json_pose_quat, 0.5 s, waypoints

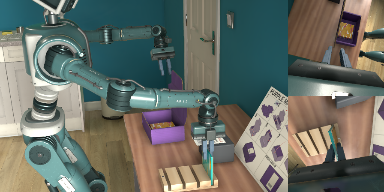R 536 -422 857, 0 0 -100, 100 -3 0, 10. L 518 191 997, 5 -50 -86, -100 -5 -3, 26. Base. Camera 152 -1653 1520, 13 94 -32, 99 -15 -5
{"right": {"position": [0.536, -0.422, 0.857], "rotation": [0.000, -0.717, -0.697, 0.003], "gripper": 0.010}, "left": {"position": [0.518, 0.191, 0.997], "rotation": [0.171, 0.696, -0.669, 0.198], "gripper": 0.026}, "base": [0.000, 0.000, 0.000]}

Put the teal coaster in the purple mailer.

{"right": {"position": [0.536, -0.422, 0.873], "gripper": 0.000}, "left": {"position": [0.518, 0.191, 0.996]}}
